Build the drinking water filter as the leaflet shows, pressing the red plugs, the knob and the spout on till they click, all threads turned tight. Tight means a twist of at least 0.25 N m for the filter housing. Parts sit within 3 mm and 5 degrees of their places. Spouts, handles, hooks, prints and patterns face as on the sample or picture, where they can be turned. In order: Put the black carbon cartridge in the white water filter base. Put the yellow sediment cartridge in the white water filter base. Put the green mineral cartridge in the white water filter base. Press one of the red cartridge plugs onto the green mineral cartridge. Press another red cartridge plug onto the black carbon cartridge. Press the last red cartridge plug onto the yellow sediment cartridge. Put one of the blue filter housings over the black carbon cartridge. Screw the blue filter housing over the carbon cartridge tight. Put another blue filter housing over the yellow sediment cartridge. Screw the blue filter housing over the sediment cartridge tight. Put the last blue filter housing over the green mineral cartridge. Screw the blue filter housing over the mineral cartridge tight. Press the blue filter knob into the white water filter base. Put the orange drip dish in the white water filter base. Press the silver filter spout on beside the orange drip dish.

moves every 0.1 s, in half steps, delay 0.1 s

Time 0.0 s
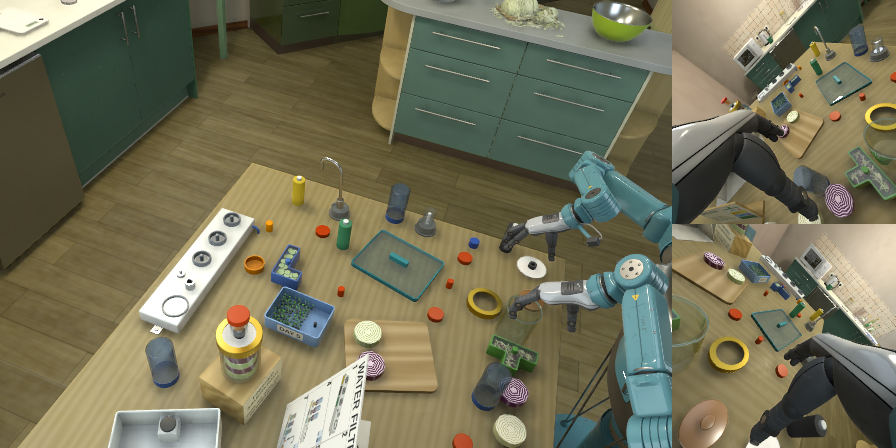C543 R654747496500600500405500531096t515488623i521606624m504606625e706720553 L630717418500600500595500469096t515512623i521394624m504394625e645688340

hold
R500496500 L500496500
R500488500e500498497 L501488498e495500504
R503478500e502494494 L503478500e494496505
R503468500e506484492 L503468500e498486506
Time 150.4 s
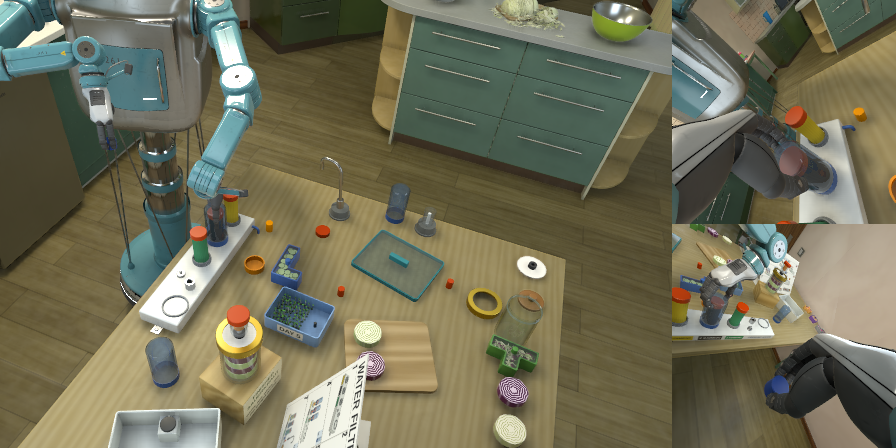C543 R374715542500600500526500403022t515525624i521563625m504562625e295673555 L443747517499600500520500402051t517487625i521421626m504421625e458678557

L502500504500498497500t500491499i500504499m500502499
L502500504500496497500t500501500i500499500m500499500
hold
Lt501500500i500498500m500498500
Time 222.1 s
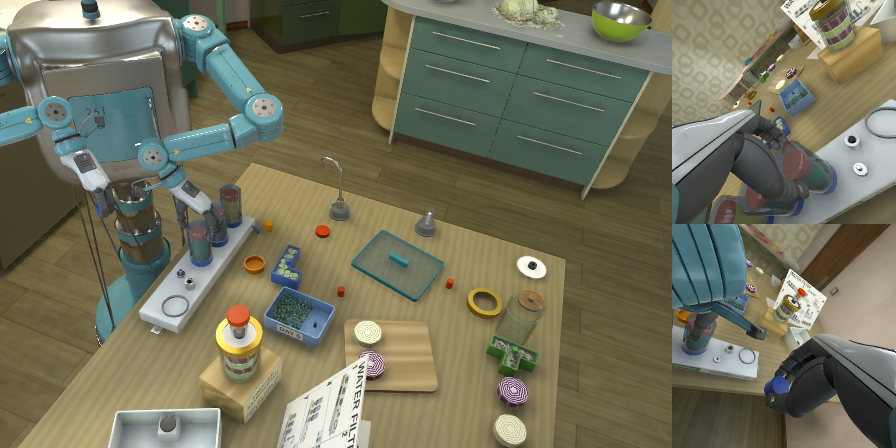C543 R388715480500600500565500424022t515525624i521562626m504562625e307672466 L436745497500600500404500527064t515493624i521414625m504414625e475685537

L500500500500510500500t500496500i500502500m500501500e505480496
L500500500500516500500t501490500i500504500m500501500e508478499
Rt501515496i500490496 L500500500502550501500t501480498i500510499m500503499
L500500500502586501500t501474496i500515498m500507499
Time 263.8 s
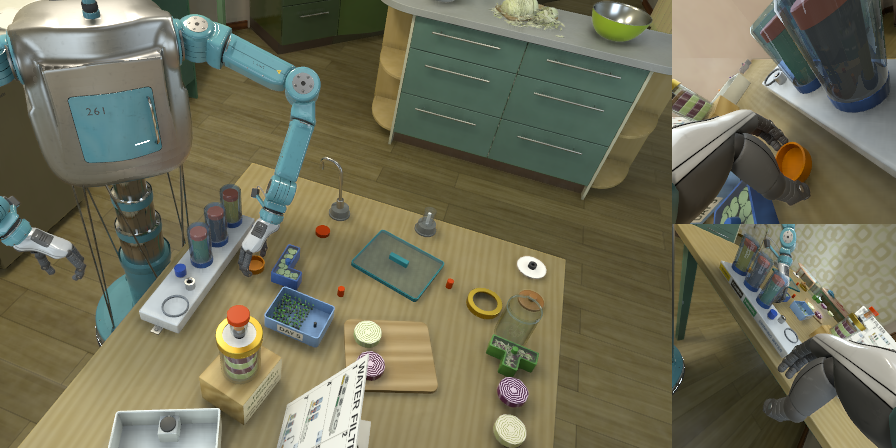C543 R363753462500600501600500496044t515517624i521576625m504577625e277673476 L471779501501600500549500587062t516493625i521416625m504416625e497683573

Lt500496500i500505500m500505500
Lt500496500i500505500m500505500
Lt500496500i500505500m500505500
Lt500501500i501500500m500505500
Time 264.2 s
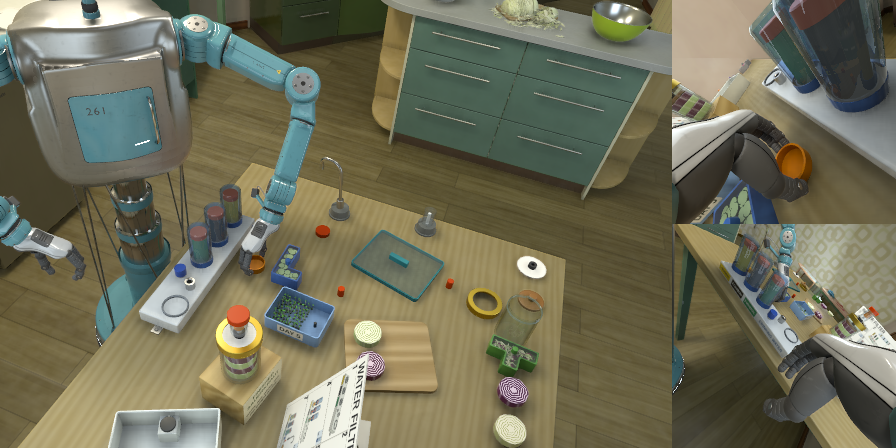C543 R363753462500600501600500496044t515517624i521576625m504577625e277673476 L471779501501600500549500587052t516490625i521422625m504422625e497683573

Lt499500500i501500500m500501500
Lt500493499i500504499m500501499
Lt500486499i499508499m500502499
Lt501482498i499510499m500505499
hold
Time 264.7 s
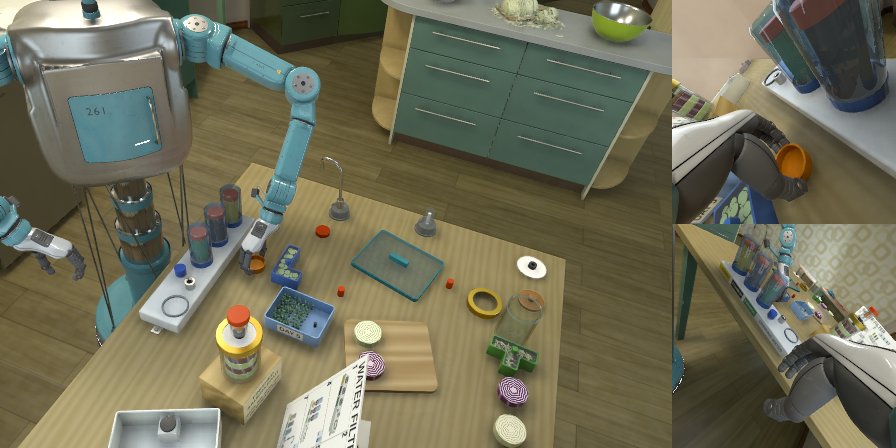C543 R363753462500600501600500496044t515517624i521576625m504577625e277673476 L471779501501600500549500587049t515488624i521423625m504424625e497683573

Lt501483498i500512498m500507499
Lt501484498
L500500497
hold
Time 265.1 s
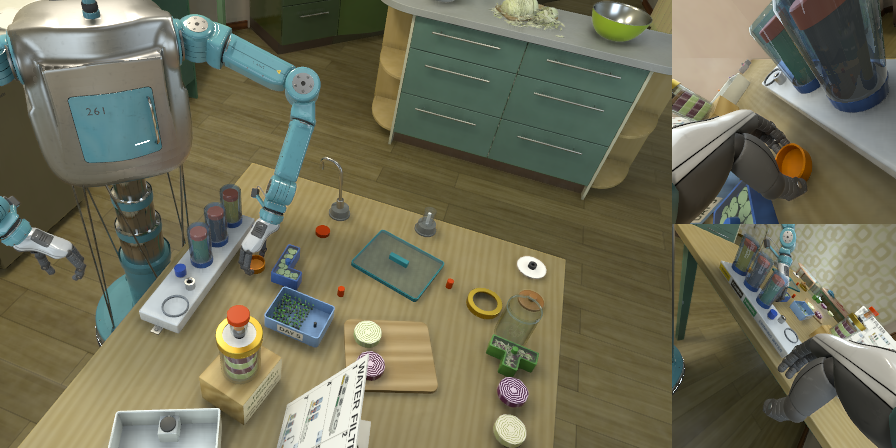C543 R363753462500600501600500496044t515517624i521576625m504577625e277673476 L471779501501600500549500587049t515488624i521424625m503424625e497683573

hold
hold
L500472500e508476503
L498444499e512454507
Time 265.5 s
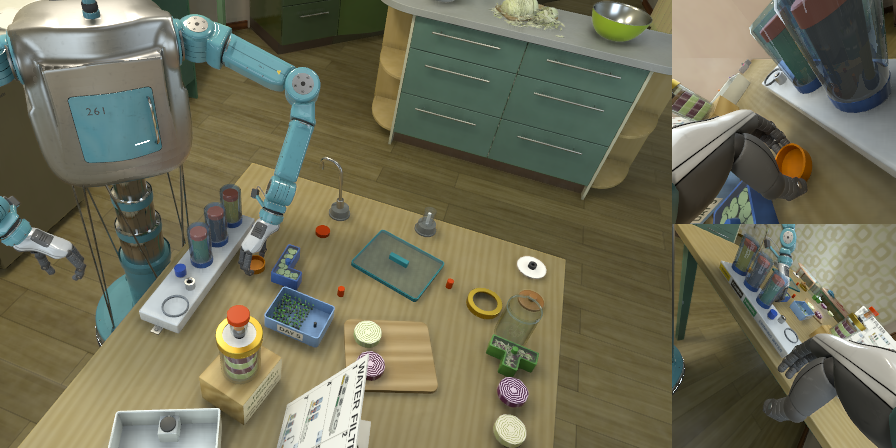C543 R363753462500600501600500496044t515517624i521576625m504577625e277673476 L471777501501600500549500587049t515488624i521424625m503425625e497681573

L497420488e512444507
L491412475500498500500e509448502
L485422451500492500500e502452478
L480440428502484501500
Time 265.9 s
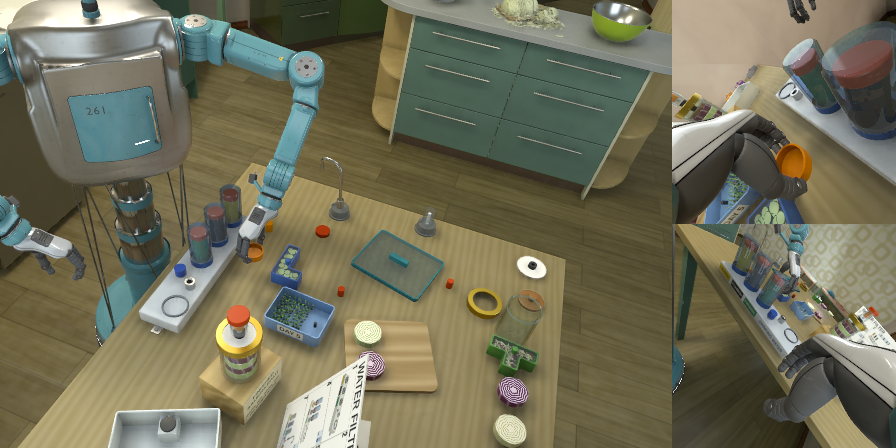C543 R363753462500600501600500496044t515517624i521576625m504577625e277673476 L469760496501600499547500588049t515488624i521424625m503425625e499670572

L472464412502480501500
L467484406500478500500
L457496408497478500500
L445498414499478502500
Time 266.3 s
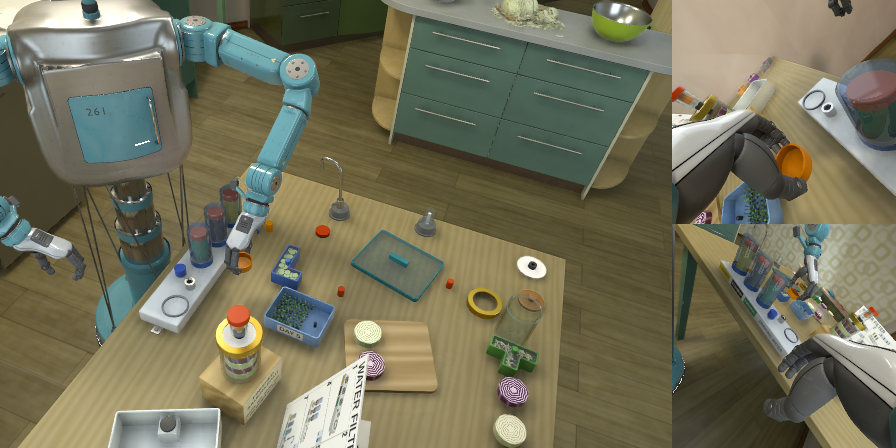C543 R363753462500600501600500496044t515517624i521576625m504577625e277673476 L463755479500600500535500594049t515488624i521424625m503425625e495669560

L431500426500478500500
L419500437500478500500
L410502453497478500500
L406504465497478500500e452530450
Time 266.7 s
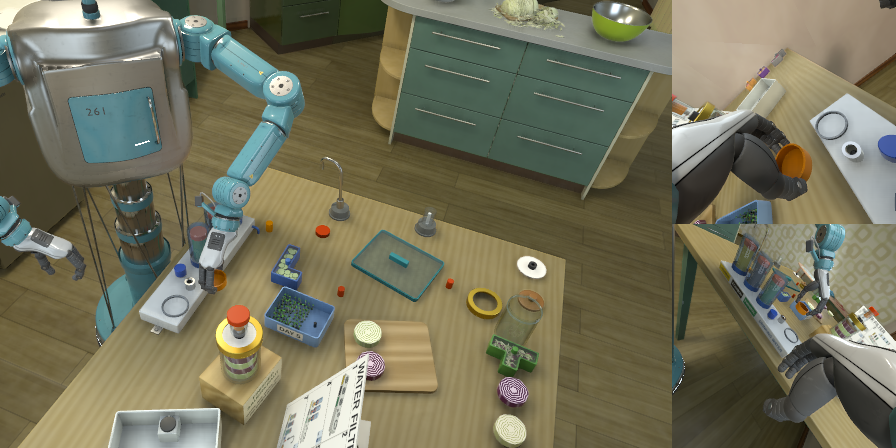C543 R363753462500600501600500496044t515517624i521576625m504577625e277673476 L446756463500600500518500598049t515488624i521424625m503425625e484676543

L407512473500478500500
L412520477500478500500
L435536483500480500500
L462544491500486500500
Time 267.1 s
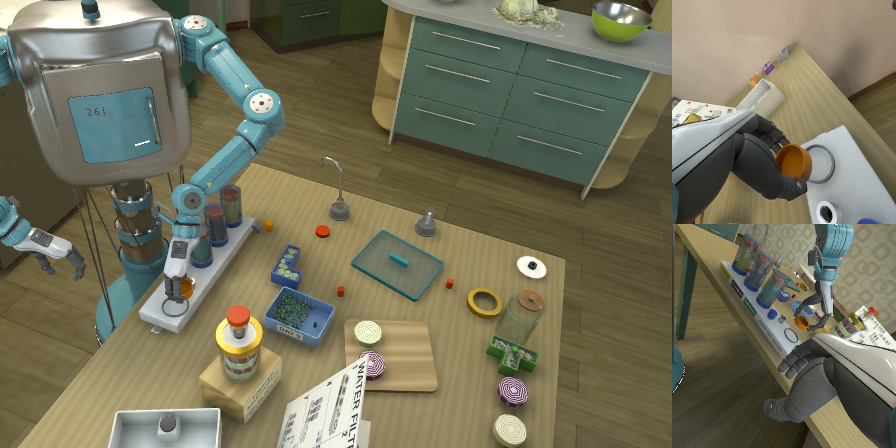C543 R363753462500600501600500496044t515517624i521576625m504577625e277673476 L428760458500600500502500600049t515488624i521424625m503425625e472683534

L484530498497492500500
hold
L502502501500500500500
hold
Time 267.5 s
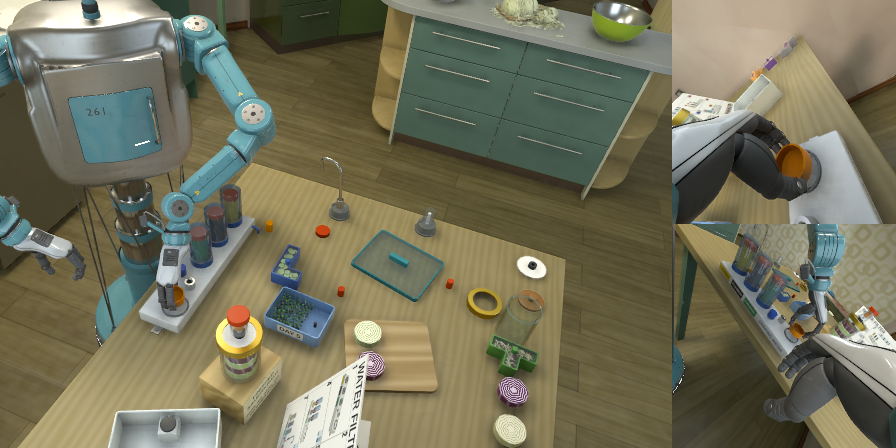C543 R363753462500600501600500496044t515517624i521576625m504577625e277673476 L426764457500600500499500600049t515488624i521424625m503425625e470687533

hold
hold
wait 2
L502514497
L504528495500500497500
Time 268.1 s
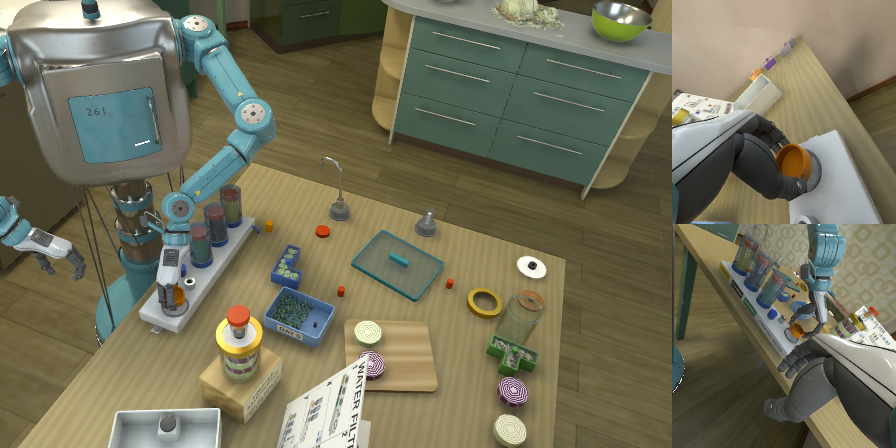C543 R363753462500600501600500496044t515517624i521576625m504577625e277673476 L426765457500600500499500600049t515488624i521424625m503425625e469687533

L501532498
L500526500
hold
L500504500
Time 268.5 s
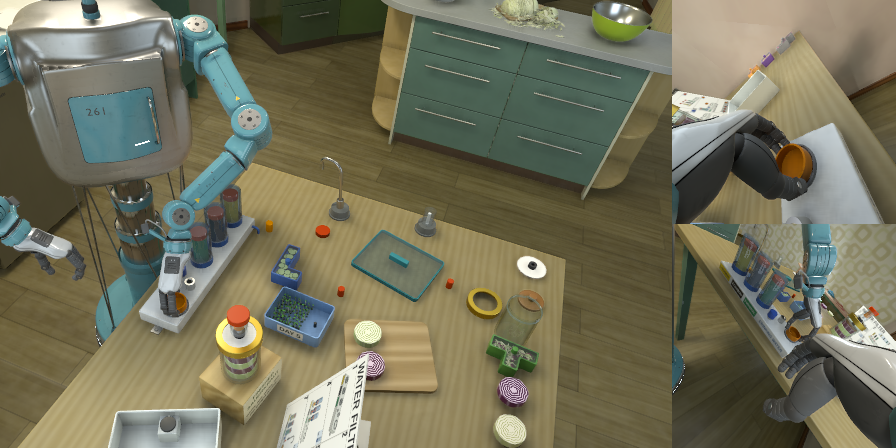C543 R363753462500600501600500496044t515517624i521576625m504577625e277673476 L427770457501600500499500600049t515488624i521424625m503425625e467690533

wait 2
Lt501487499i499508499m501505499
Lt500496500i500503500m500502500
Lt500501500i500499500m500499500
Lt500501500i500499500m500499500
L501500498t500501500i500498500m500498500
Lt500502500i500498500m500497500e498492496
Lt500505500i500493500m500493500
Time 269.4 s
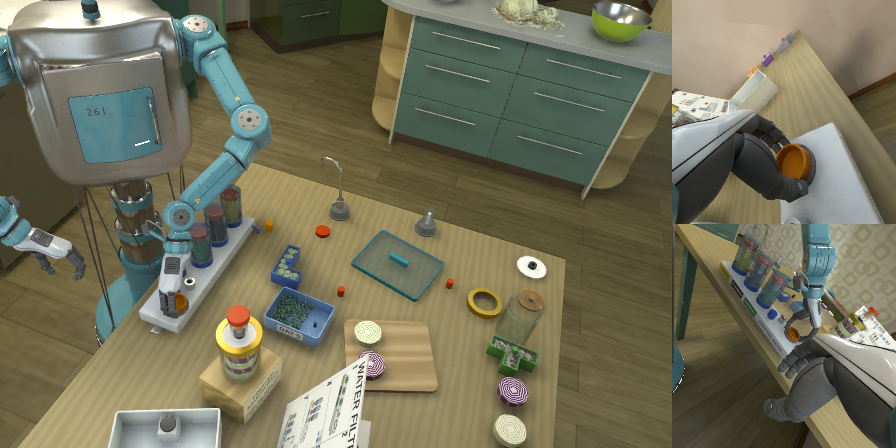C543 R363753462500600501600500496044t515517624i521576625m504577625e277673476 L427770457501600500499500600053t515490624i521422625m504423626e467691533

Lt500508500i500490500m500489500
Lt500505500
Lt500501500
hold
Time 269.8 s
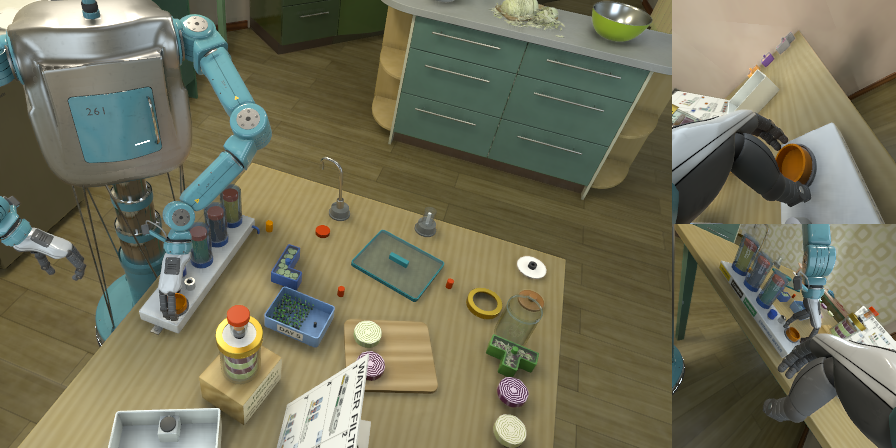C543 R363753462500600501600500496044t515517624i521576625m504577625e277673476 L427770457501600500499500600070t515497625i521412625m504412626e467690532

hold
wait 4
L500496500
L502470501
L508444506
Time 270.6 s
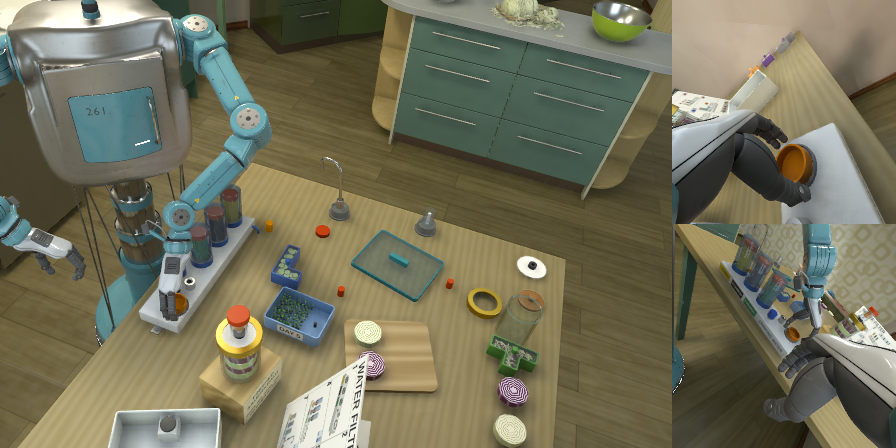C543 R363753462500600501600500496044t515517624i521576625m504577625e277673476 L427769457501600500499500600070t515496625i521411625m504411626e467690532

L532434525500502500500
L555438543500506500500
L574450555500510500500e576452559
L580460560501514498500e571450565
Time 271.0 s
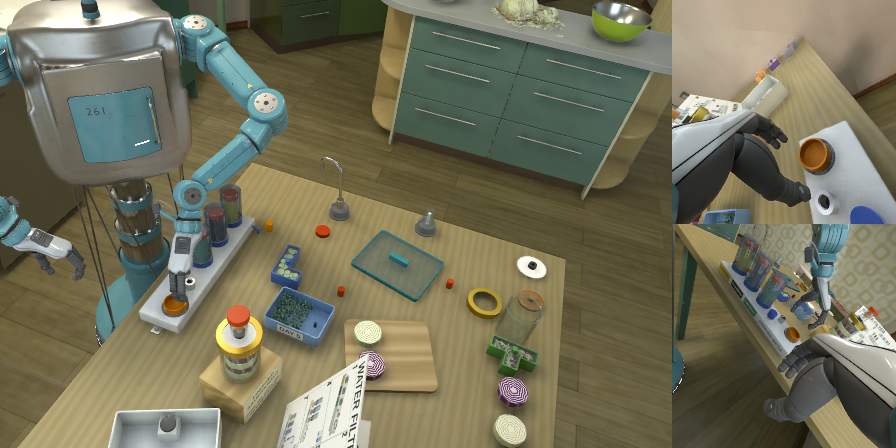C543 R363753462500600501600500496044t515517624i521576625m504577625e277673476 L437755464502600499503501600070t515496625i521411625m504411626e481679541

L581468563501514498500e565456573
L582472564501512498500e558460578
L585472563501512498500
L585472563501512498500
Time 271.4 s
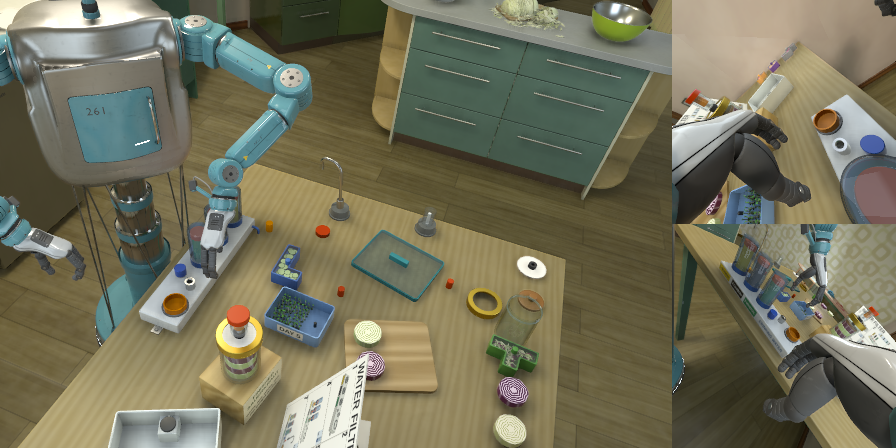C543 R363753462500600501600500496044t515517624i521576625m504577625e277673476 L455748478503600499512501599070t515496625i521411625m504411626e494671558

L581472565501512498500
L578474569501512498500
L577474570500512500500e521466587
L576474572500512500500
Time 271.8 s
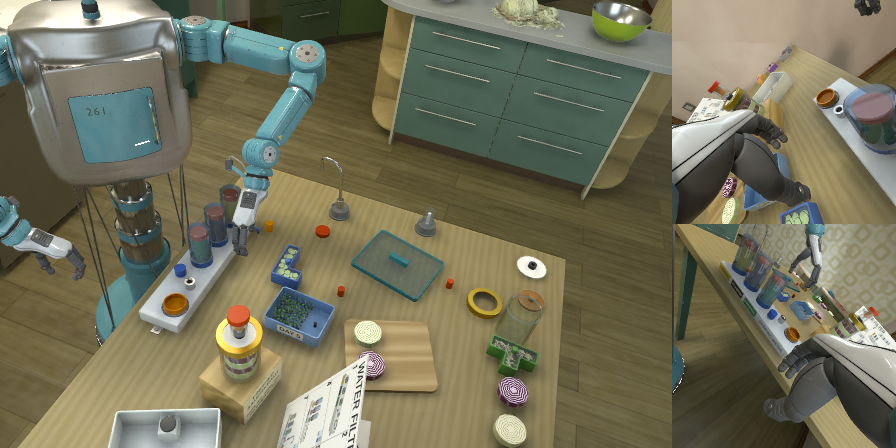C543 R363753462500600501600500496044t515517624i521576625m504577625e277673476 L472742493503600498521501598070t515496625i521411625m504411626e500663577

L571472575500512497500e508494600
L568472578500512497500
L566472582501512498500
L563472582501512498500
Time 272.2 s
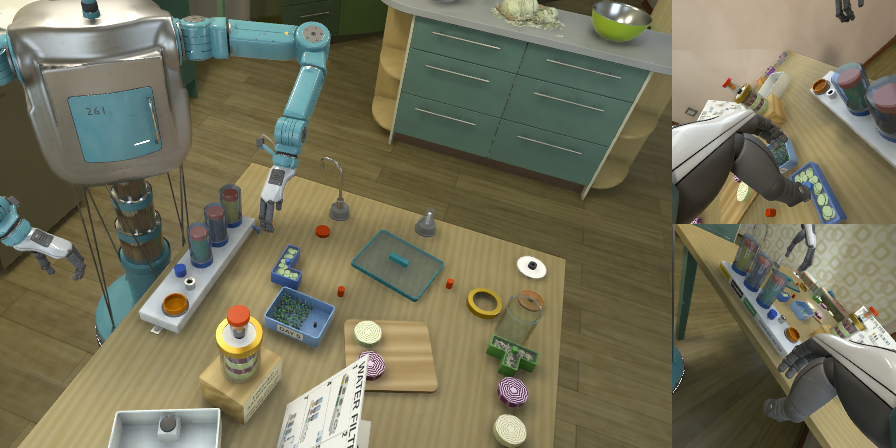C543 R363753462500600501600500496044t515517624i521576625m504577625e277673476 L486736509504600497529502596070t515496625i521411625m504411626e501663599

L561474585501514498500
L558474588501514498500
L553472589501512498500
L551472590501512498500
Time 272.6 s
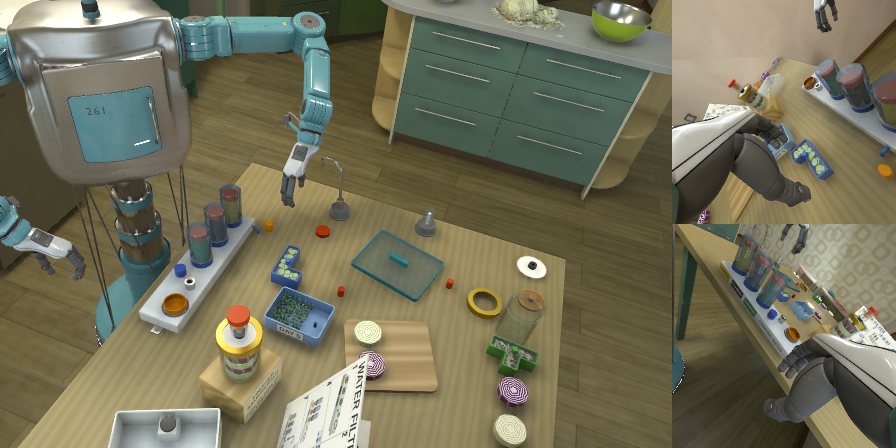C543 R363753462500600501600500496044t515517624i521576625m504577625e277673476 L497731525505600497537501593070t515496625i521411625m504411626e497665614

L550474592501512498500e464522569
L549474594500512497500
L546476594500512497500
L546476594502514497500
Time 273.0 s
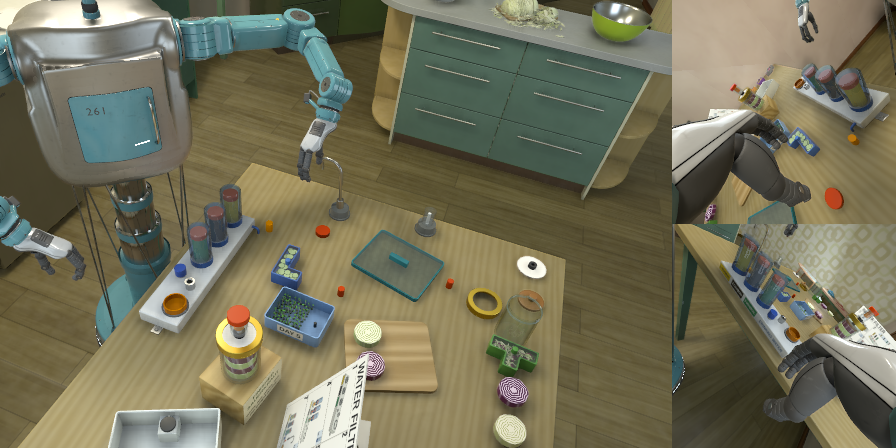C543 R363753462500600501600500496044t515517624i521576625m504577625e277673476 L509725548506600495545502589070t515496625i521411625m504411626e488670633

L547480592502516497500
L547488590501516498500
L539506573501512498500
L527520554
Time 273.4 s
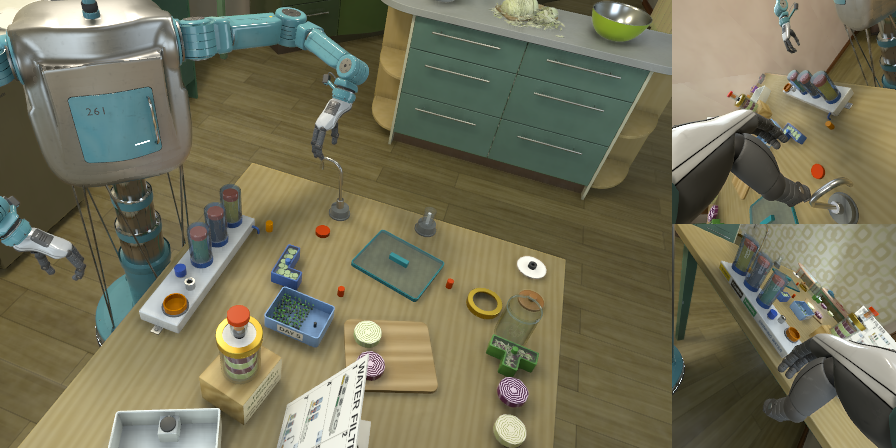C543 R363753462500600501600500496044t515517624i521576625m504577625e277673476 L517722564507600494554501584070t515496625i521411625m504411626e484671638

L514518528503504500500
L505506509
Le502504497
hold
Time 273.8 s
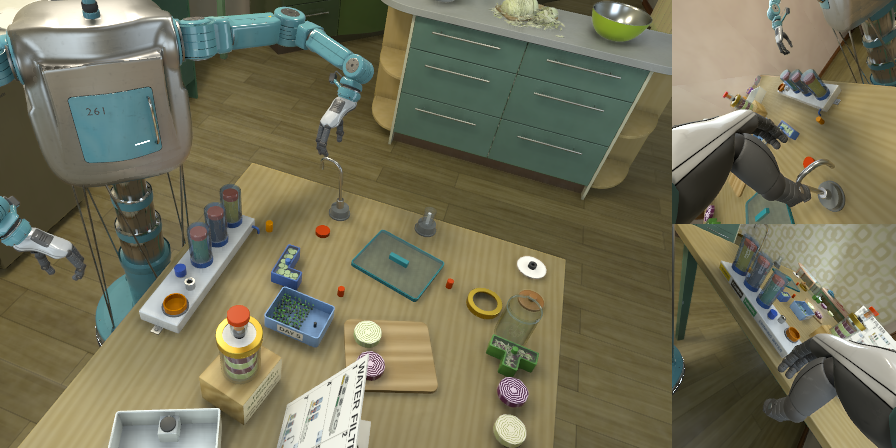C543 R363753462500600501600500496044t515517624i521576625m504577625e277673476 L519725570507600495556501583070t515496625i521411625m504411626e483672639

hold
hold
L503520500501500498500t500497500i500503500m501503500
L506540499501502498500t500495500i500505500m501505500
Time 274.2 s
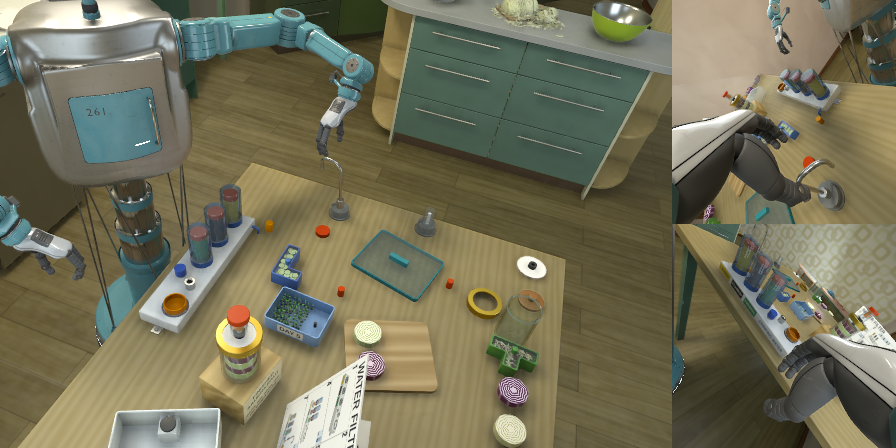C543 R363753462500600501600500496044t515517624i521576625m504577625e277673476 L520726570507600495556500583069t515495625i521412625m504412626e483672639

L506548499501504498500i500505500m500505500
L506544499t500496500i500505500m500505500
L504536501t500496500i500505500m500505500
L503526500t500496500i500505500m500505500
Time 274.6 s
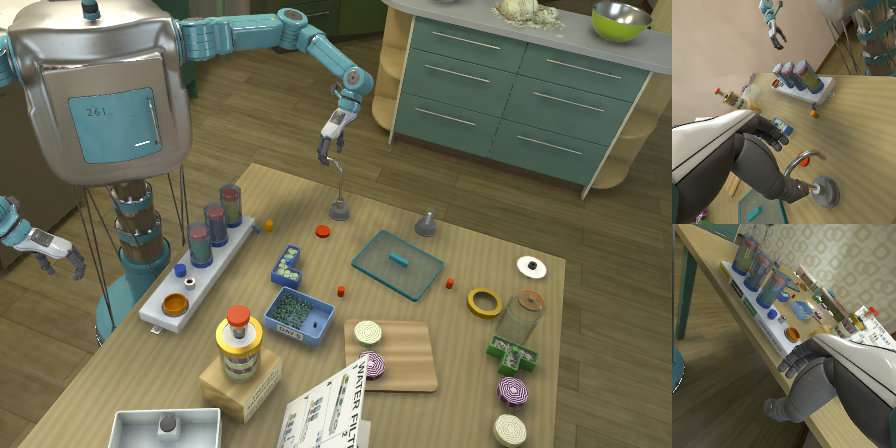C543 R363753462500600501600500496044t515517624i521576625m504577625e277673476 L521735570508600496558499582056t515490625i521419625m504418626e484672637

L501514498t500496500i500505500m500506500
Lt500496500i500505500m500506500
L500500500t500496500i500505500m500506500
Lt500496500i500505500m500506500
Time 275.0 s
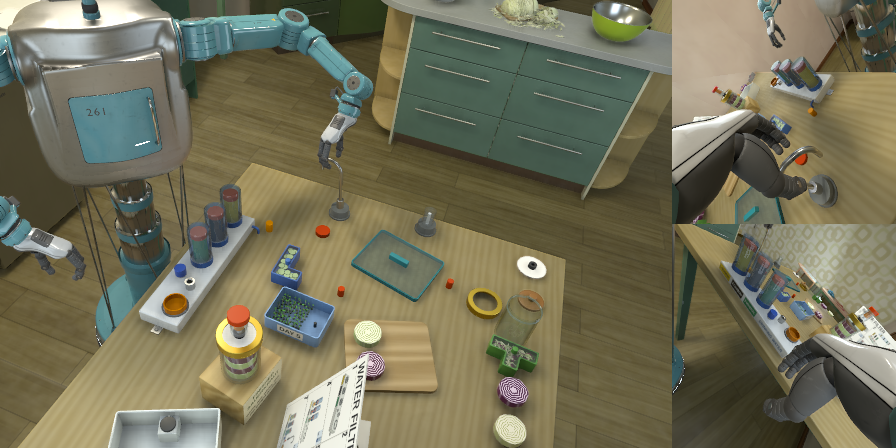C543 R363753462500600501600500496044t515517624i521576625m504577625e277673476 L521737569508600496558499582046t515486625i521424625m504425626e485672636

Lt500496500i500505500m500506500
Lt500495500i500505500m500506500
Lt500495500i500505500m500506500
Lt500495500i500505500m500506500
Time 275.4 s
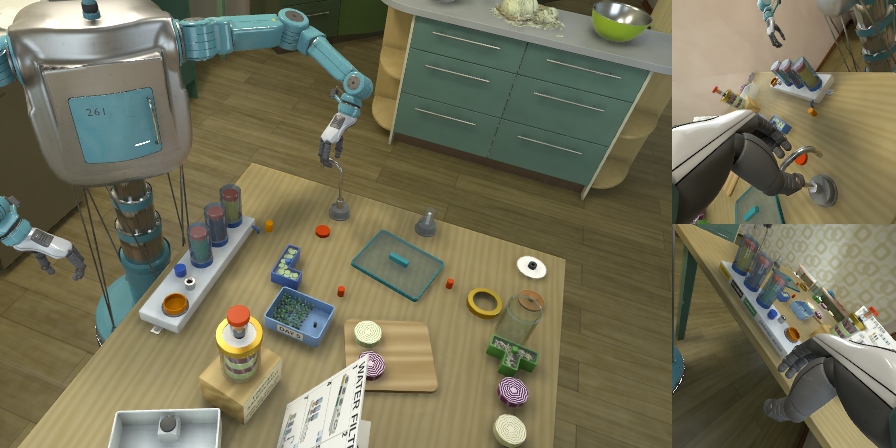C543 R363753462500600501600500496044t515517624i521576625m504577625e277673476 L521737570508600496558499582034t516481625i521430625m504432626e485672637

Lt500495500i500505500m500506500
Lt500495500i500505500m500506500
Lt500495500i500505500m500506500
Lt499495500i500506500m500506500
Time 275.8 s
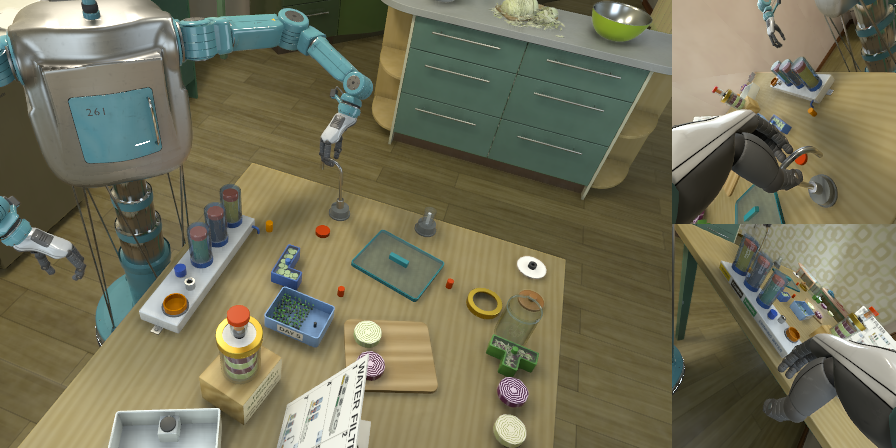C543 R363753462500600501600500496044t515517624i521576625m504577625e277673476 L521737570508600496558499582020t516474625i521437626m504441626e485672637

Lt499494500i500506500m500506499
Lt500494500i500506500m500506499
Lt500494500i500506500m500505500
Lt500499500i500506500m500501500
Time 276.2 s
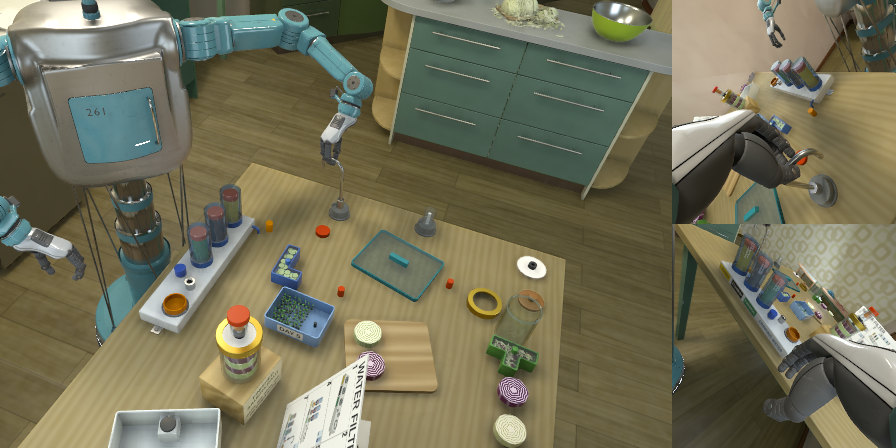C543 R363753462500600501600500496044t515517624i521576625m504577625e277673476 L521737570508600496558499582008t515469625i521444626m504447626e485672637

Lt500496499i500502499m500501499
Lt501490497i499504498m500503498
Lt501484495i499506496m500505497
Lt501484495i499508496m500506497
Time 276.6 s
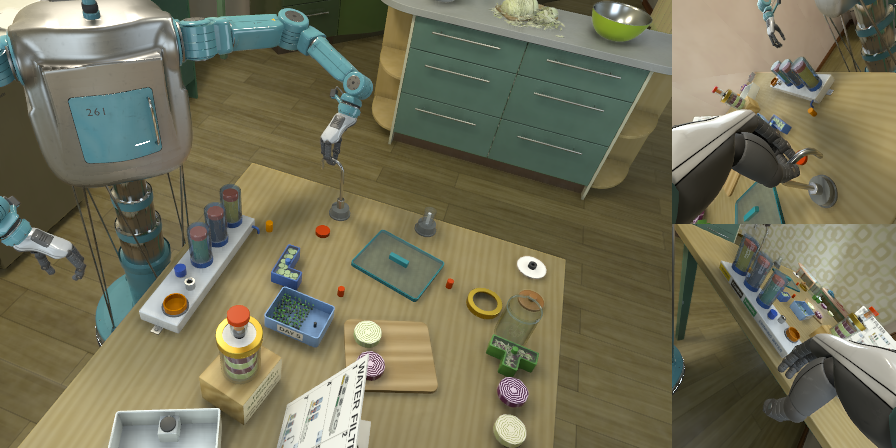C543 R363753462500600501600500496044t515517624i521576625m504577625e277673476 L521737570508600496558499582005t515467624i521446625m504447625e485672637

Li499509496m500507497
hold
hold
L497476500i500509497m501506497
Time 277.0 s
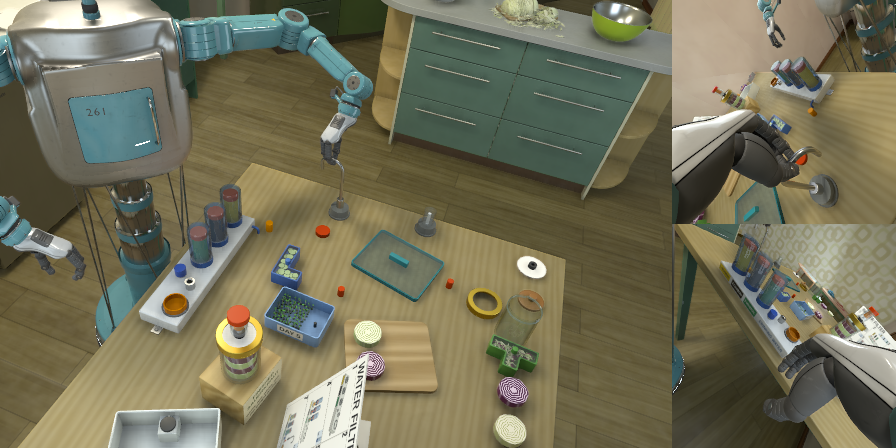C543 R363753462500600501600500496044t515517624i521576625m504577625e277673476 L521737570508600496558499582005t515467624i520446625m503448625e485672637

L494452501
R500500500 L486430495e493500509
L478418483500498500500e494500508
L464426462500490500500e496498505
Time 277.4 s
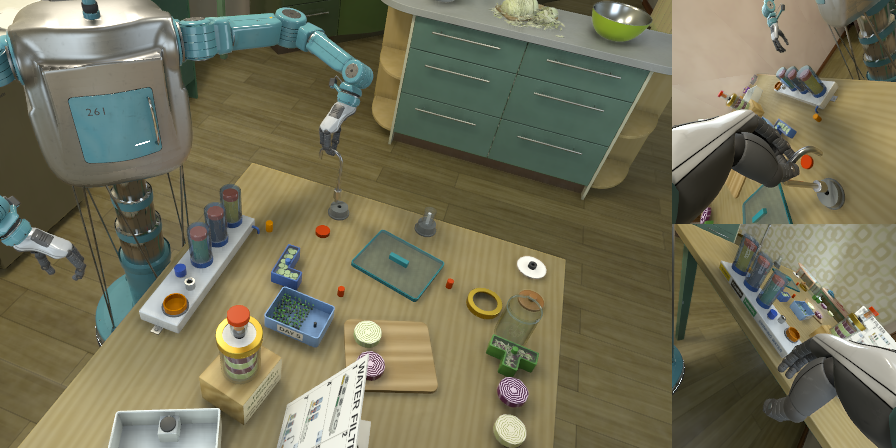C543 R363753462500600501600500496044t515517624i521576625m504577625e277673476 L519726569508600496557499582005t515467624i521446625m504448625e483672638

L450446444500482503500e498498503
L440466428500472503500e502498497
L434480421499466502500
L431490416498466503500
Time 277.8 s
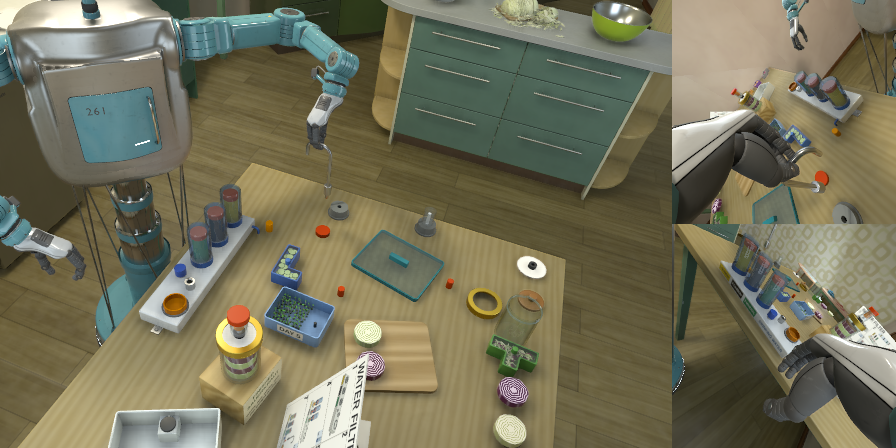C543 R363753462500600501600500496044t515517624i521576625m504577625e277673476 L506715554508600498541499591005t515467624i521446625m504448625e483671639

L429496412498468503500
L430498410498468503500
L430498410498468503500
L430498410498468503500
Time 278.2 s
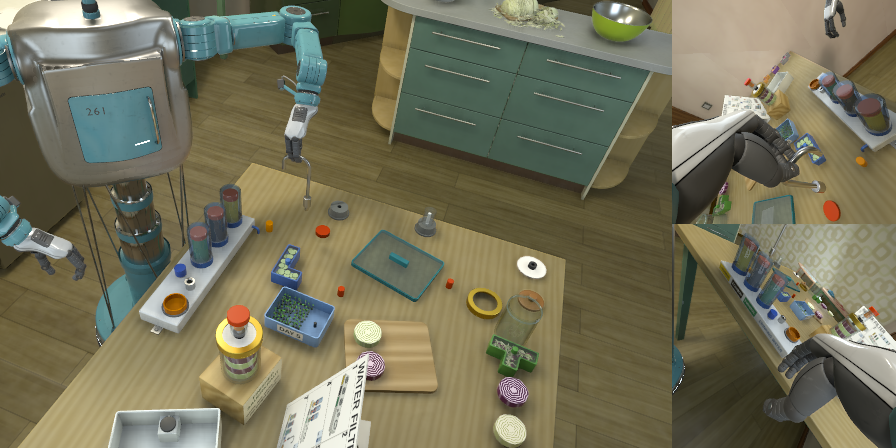C543 R363753462500600501600500496044t515517624i521576625m504577625e277673476 L492714535507600499519500598005t515467624i521446625m504448625e490667630

L430500410498470503500
L432500412499470502500
L431498413499468502500
Re500500500 L430498410498466503500e531472369
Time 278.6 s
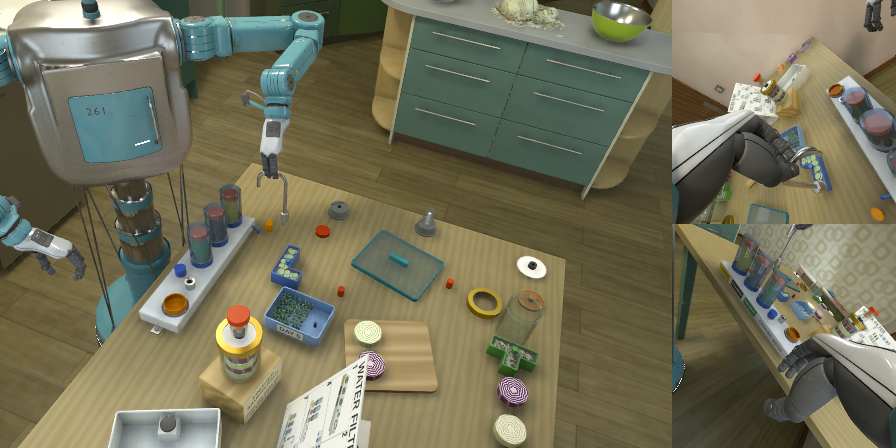C543 R363753462500600501600500496044t515517624i521576625m504577625e277673476 L479714519506600500500500600005t515467624i521446625m504448625e497663615

L430498410498468503500
L432496412499468502500
L431500413500468503500
L430498410498468503500
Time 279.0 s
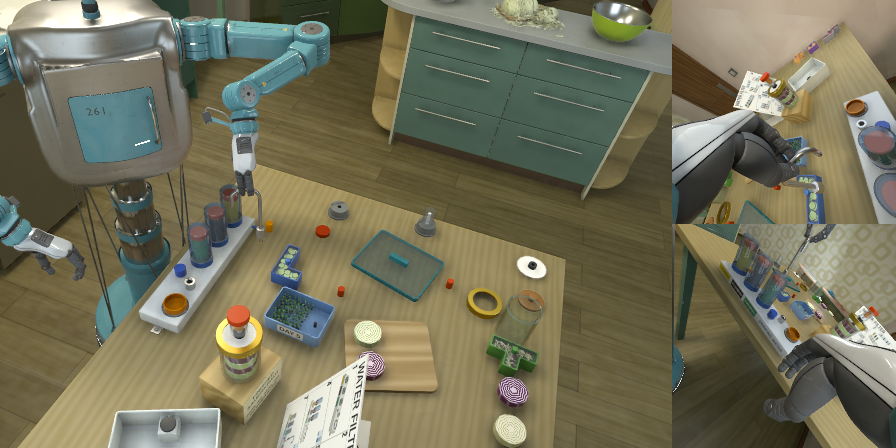C543 R363753462500600501600500496044t515517624i521576625m504577625e277673476 L462714497504600501473500596005t515467624i521446625m504448625e500657578

L429498412498468503500
L429498412499470502500e445486369
L429498412499470502500t500485495
L429498412499470502500
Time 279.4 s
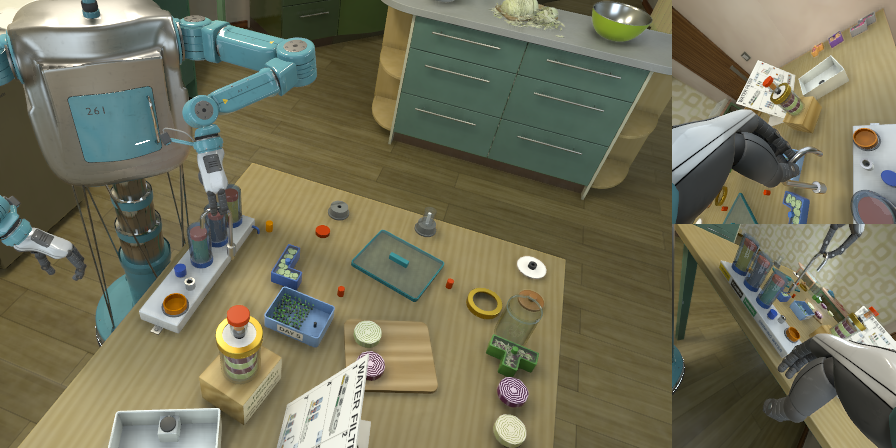C543 R364752462500600500600500496044t515517624i521576625m504577625e277673476 L447714478502600501452501588005t515467624i521446625m504448625e489655549

L431500413499470502500
L432500414499470502500e409502409
L434498418497472500500
L443498430497476500500
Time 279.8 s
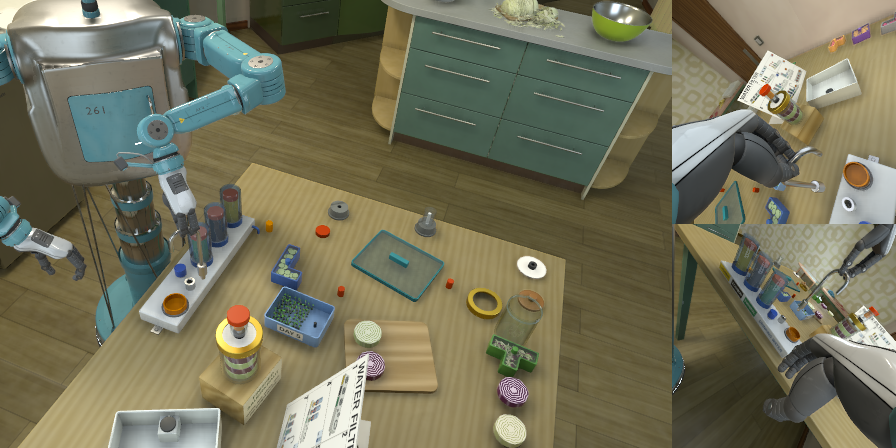C543 R363753462500600501600500496044t515517624i521576625m504577625e277673476 L433714460501600501434500575005t515467624i521446625m504448625e469656529

L455498444499480502500
L475498468
hold
hold
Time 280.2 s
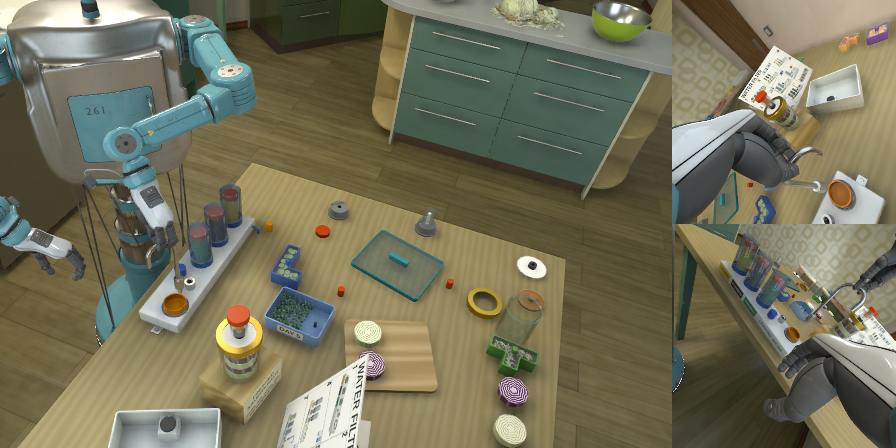C543 R363753462500600501600500496044t515517624i521576625m504577625e277673476 L427714452500600501427500569005t515467624i521446625m504447625e459658522

hold
L500500500498500499500
hold
B499497504
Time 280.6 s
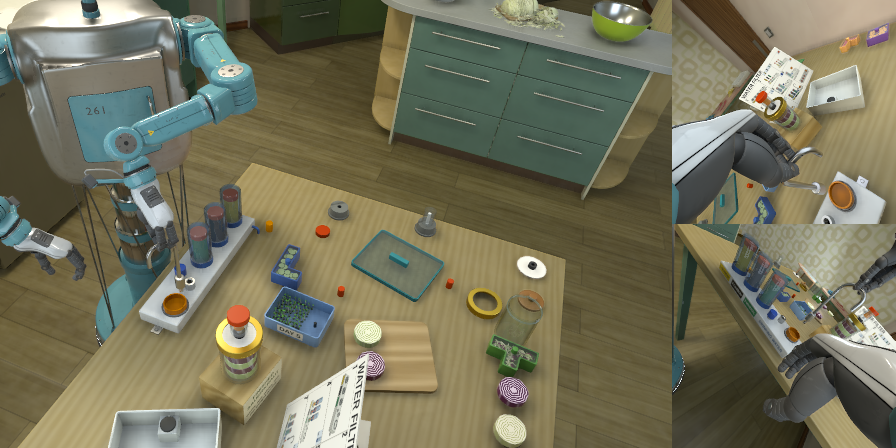C543 R363753462500600501600500496044t515517624i521576625m504577625e277673476 L427714452501600500427501569005t515467624i521446625m504447625e459658522

B498489515
B497477531
B495465546
B494457557
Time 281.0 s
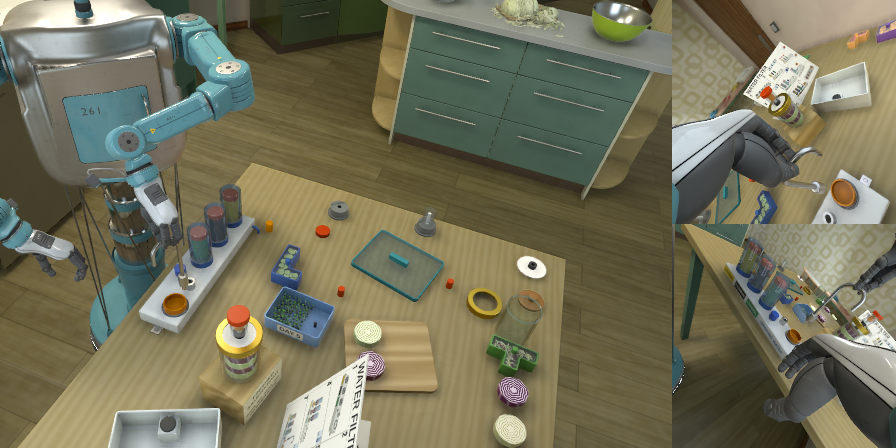C543 R365753460500600501600500503044t515517624i521576625m504577625e277673471 L429714455501600500423501564005t515467624i521446625m504447625e457658526

B494452564
B494450567
B494452564
Lt499485495i500508497m501507496 B495457558
